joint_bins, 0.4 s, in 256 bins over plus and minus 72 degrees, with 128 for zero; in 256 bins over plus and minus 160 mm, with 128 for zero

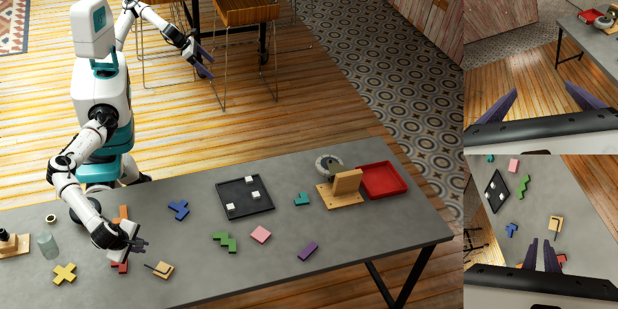R joints 56 118 -75 59 -40 96 -24, 170 -684 1012, 32 40 -86, -47 -72 -51, 15. L joints -49 119 64 126 -104 64 62, 518 226 1086, 67 -10 -74, -14 -99 0, 128. Torso joints 354. Base. Camera 328 -1626 2342, 11 70 -70, 99 -15 0

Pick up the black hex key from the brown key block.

134 119 107 114 133 123 116 31 128 128 128 128 128 128 128 255 128 128 128 128
